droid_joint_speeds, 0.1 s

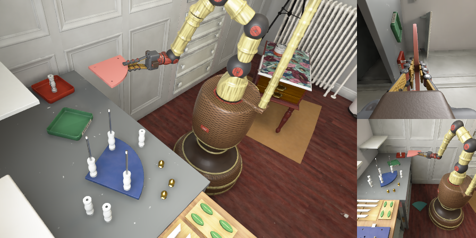R joints 63 -3 56 108 -50 -78 -76, 464 -398 906, 97 -26 1, -1 1 100, 12. Torso joints 23. Base. Camera 1143 456 1628, -59 -41 -70, -67 73 14

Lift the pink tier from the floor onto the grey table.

[-0.04, 0.20, -0.02, -0.22, -0.59, -0.15, 0.13, 1.00, 0.000, 0.000, 0.000, 0.00]
